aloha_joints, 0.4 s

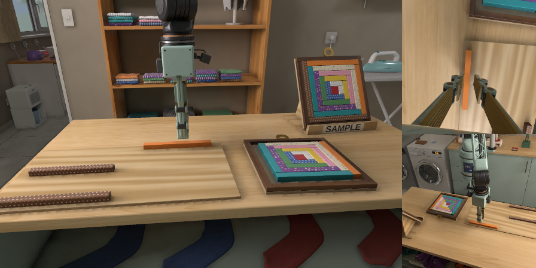R joints -23 53 88 -1 40 -63, 837 334 72, -1 -2 -100, -100 5 1, 30. Torso joints 222. Base. Camera 105 340 371, 91 -7 -40, -8 -100 0
[-0.397, 0.925, 1.528, -0.019, 0.706, -1.106, 0.17, 0.222, 0.000, 0.000, 0.000]

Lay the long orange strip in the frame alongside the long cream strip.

[-0.407, 0.940, 1.510, 0.005, 0.691, -1.174, 0.17, 0.222, 0.000, 0.000, 0.000]
